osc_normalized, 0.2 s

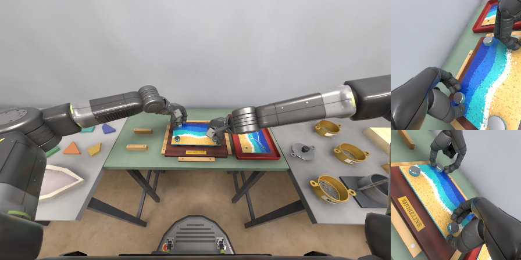R 446 -88 65, 0 -1 -100, 92 40 -1, 32, tips 15 23 124, 24 70 125, 6 69 125, -10 41 64, -22 40 58. L 535 79 66, 0 0 -100, -82 57 0, 31, tips 15 -24 124, 24 -71 126, 7 -70 125, -10 -41 64, -22 -40 58. Base. Head 0 46. Camera 92 0 521, 66 0 -75, 0 -100 0

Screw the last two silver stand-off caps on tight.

[-0.001, -0.004, -0.003, 0.007, 0.012, 0.442, 0.33, 0.000, 0.000, 0.000, 0.000, 0.000, 0.000, 0.000, 0.000, 0.000, 0.000, 0.000, 0.008, 0.004, -0.004, 0.006, 0.002, -0.001, 0.002, 0.002, 0.002, 0.444, 0.35, 0.000, 0.000, 0.000, 0.000, 0.000, 0.000, 0.000, 0.000, 0.000, 0.000, 0.000, 0.010, -0.002, 0.000, 0.009, 0.000, 0.000, 0.000, 0.000, 0.000]
